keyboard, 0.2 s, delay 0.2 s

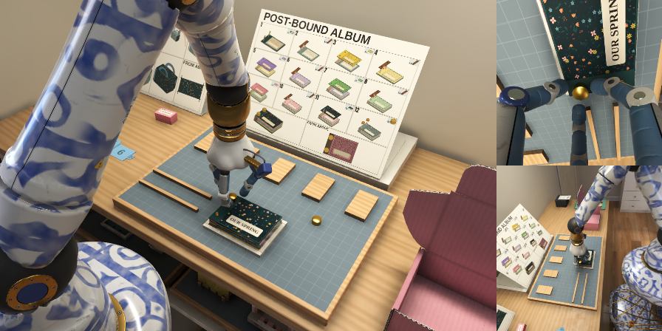R -33 588 635, 0 100 1, -97 0 -25, 31, tips 0 -23 146, 20 12 146, -21 11 147. Base. Camera 658, 0 63 78, 100 0 0

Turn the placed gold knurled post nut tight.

> a1 f1 q25 l1
